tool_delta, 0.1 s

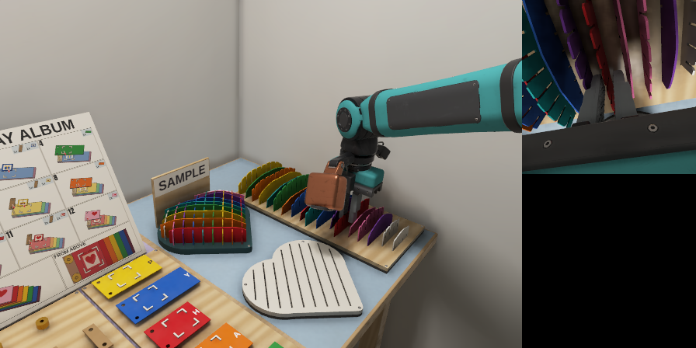R 207 449 732, 0 100 0, 76 0 -66, 12. Base. Camera 482, 1 44 90, 100 -3 0

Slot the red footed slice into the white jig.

R499499499500500500488 B500500500
